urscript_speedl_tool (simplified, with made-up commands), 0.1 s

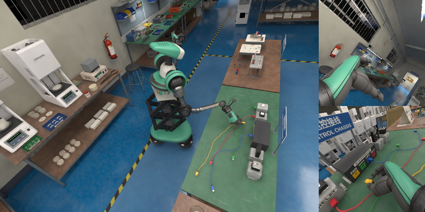R 501 1121 864, 75 65 -12, -20 4 -98, 1, tips 14 36 123, 16 59 124, 6 45 63, -10 42 56, -22 42 51. L 99 705 1945, 49 7 87, 79 39 -48, 96, tips 15 12 123, 21 -106 124, 4 -106 125, -13 -107 122, -28 -104 102. Base. Camera 1170, -12 68 72, 98 18 0

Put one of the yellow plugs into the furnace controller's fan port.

right: speedl(in_tool([0.053, 0.021, 0.102, -0.57, 0.01, 0.57]), a=5)
right: rq_move(255)
right: set_thumb([0.000, 0.000, 0.000])
right: set_index([0.000, 0.000, 0.000])
right: set_middle([0.000, 0.000, 0.000])
right: set_ring([0.000, 0.000, 0.000])
right: set_little([0.000, 0.000, 0.000])
left: speedl(in_tool([0.000, 0.000, 0.000, 0.00, 0.00, 0.00]), a=5)
left: rq_move(0)
left: set_thumb([0.000, 0.000, 0.000])
left: set_index([0.000, 0.000, 0.000])
left: set_middle([0.000, 0.000, 0.000])
left: set_ring([0.000, 0.000, 0.000])
left: set_little([0.000, 0.000, 0.000])
set_base([0.000, 0.000, 0.00])
